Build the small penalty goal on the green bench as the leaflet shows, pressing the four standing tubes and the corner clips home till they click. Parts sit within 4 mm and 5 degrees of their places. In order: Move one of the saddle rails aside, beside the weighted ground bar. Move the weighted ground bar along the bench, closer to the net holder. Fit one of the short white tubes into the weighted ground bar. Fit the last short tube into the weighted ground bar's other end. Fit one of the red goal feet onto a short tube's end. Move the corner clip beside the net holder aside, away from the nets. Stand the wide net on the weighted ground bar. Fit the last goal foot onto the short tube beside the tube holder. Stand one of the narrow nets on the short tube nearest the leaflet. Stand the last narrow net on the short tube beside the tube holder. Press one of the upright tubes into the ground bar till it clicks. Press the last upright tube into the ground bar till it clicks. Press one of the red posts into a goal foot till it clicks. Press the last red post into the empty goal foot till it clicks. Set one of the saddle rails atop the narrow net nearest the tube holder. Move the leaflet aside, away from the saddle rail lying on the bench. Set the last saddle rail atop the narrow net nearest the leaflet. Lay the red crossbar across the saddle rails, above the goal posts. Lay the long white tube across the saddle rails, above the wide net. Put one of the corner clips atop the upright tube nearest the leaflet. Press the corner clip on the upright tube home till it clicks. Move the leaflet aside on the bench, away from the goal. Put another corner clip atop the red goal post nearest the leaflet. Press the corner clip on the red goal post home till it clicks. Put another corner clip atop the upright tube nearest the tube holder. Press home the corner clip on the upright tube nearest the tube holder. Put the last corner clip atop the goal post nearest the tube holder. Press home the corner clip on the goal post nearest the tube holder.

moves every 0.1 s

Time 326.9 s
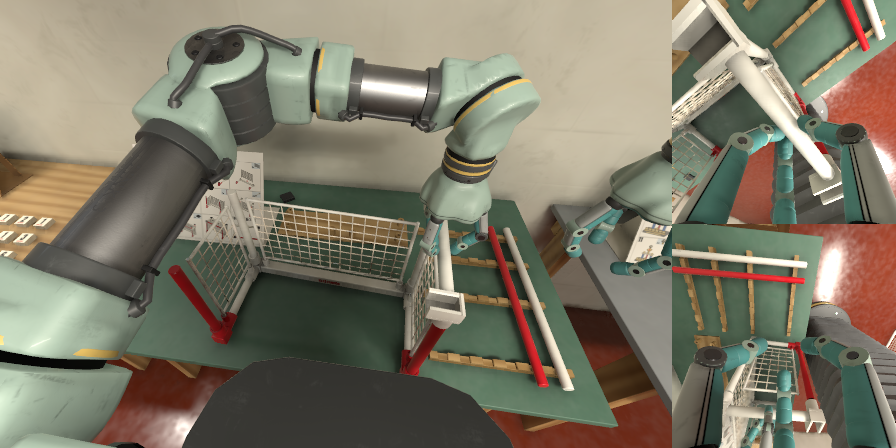C546 R595579313500600499445499416044t500470646i526515646m474515647e638540261 L544592326503600499596496471013t500525647i503494646m489495643e472528326 E508546

L499504499
L499503499
L499503498
hold
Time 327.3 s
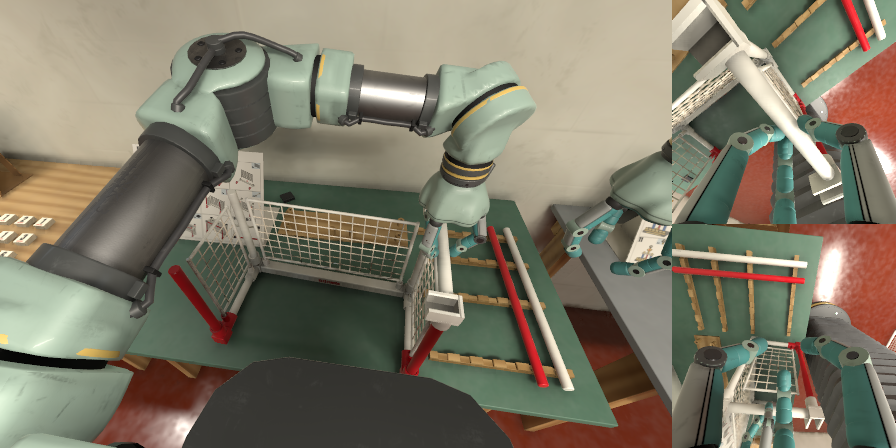C546 R595579313500600499445499416044t500470646i526515646m474515647e638540261 L545593326504600499596496471013t500525647i503494646m489495643e472529326 E508546

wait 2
Li495515493m501506498
hold
L498498499
L498496499
L499494499
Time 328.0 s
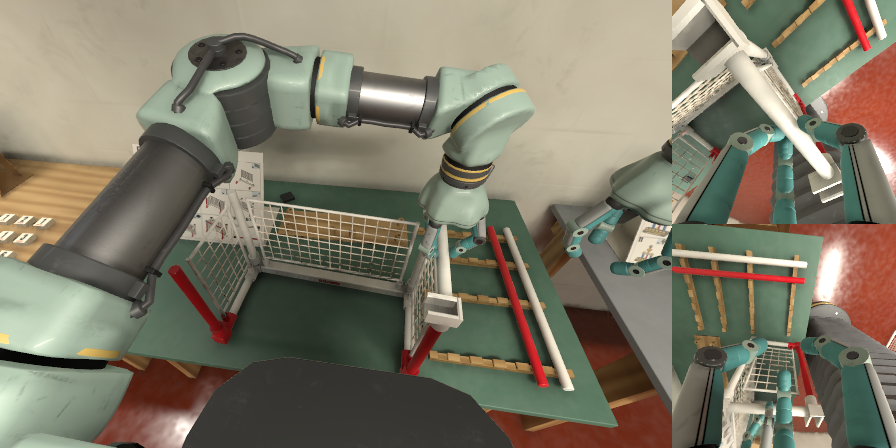C546 R595579313500600499445499416044t500470646i526515646m474515647e638540261 L544593326504600499596496471013t500525647i503494646m489495643e472530326 E508546

L499493499499500500500
L499493499
L499493499498501500500
L499494500
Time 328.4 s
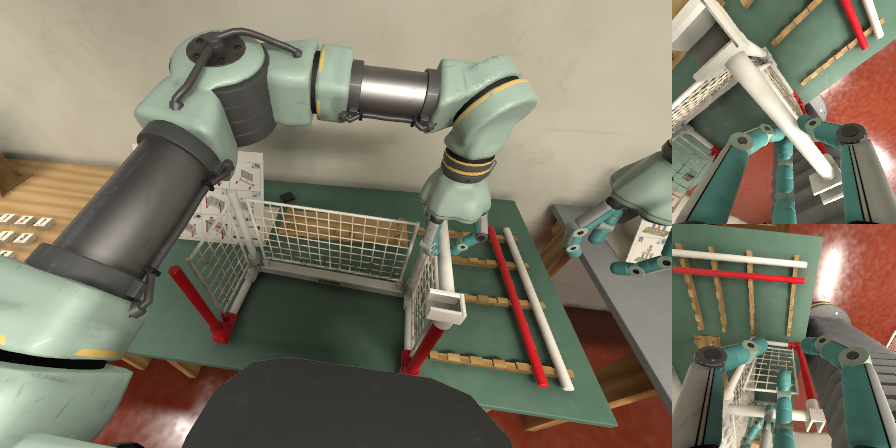C546 R595579313500600499445499416044t500470646i526515646m474515647e638540261 L545592326503600497596496471013t500525647i503494646m489495643e472529326 E508546

L499496500499500500500
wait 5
L499499498
hold
hold
L499500498501500500500
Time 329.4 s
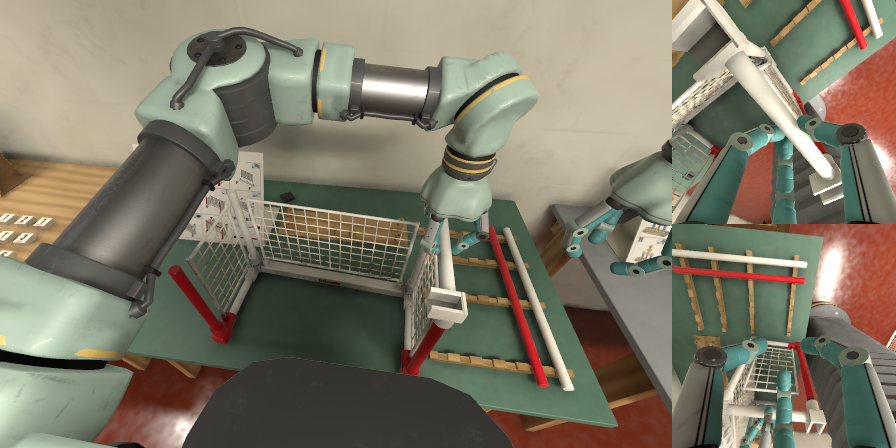C546 R595579313500600499445499416044t500470646i526515646m474515647e638540261 L545591326503600496596496471013t500525647i503494646m489495643e472528326 E508546

L500502498502500499500
L500503498
L499503499
L498503499
